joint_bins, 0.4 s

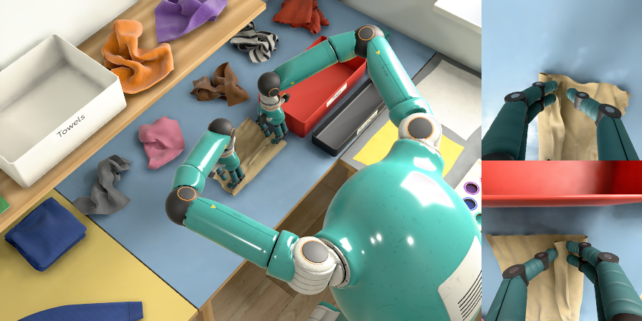R joints 118 62 -95 99 -81 73 58, 523 -164 34, -4 0 -100, -100 -4 4, 14, tips 0 -16 146, 12 15 147, -12 15 146. L joints 119 45 -92 92 -82 75 73, 520 48 35, -3 0 -100, 100 4 -3, 14, tips 0 16 145, 12 -14 147, -12 -16 147. Torso joints 362. Base. Camera -223 768 1614, 39 -41 -82, -76 -65 -4

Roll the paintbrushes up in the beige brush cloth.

130 125 131 118 132 133 121 32 128 128 128 128 128 128 128 129 128 130 126 130 118 132 132 120 31 128 128 128 128 127 128 128 129 128 128 128 128 128
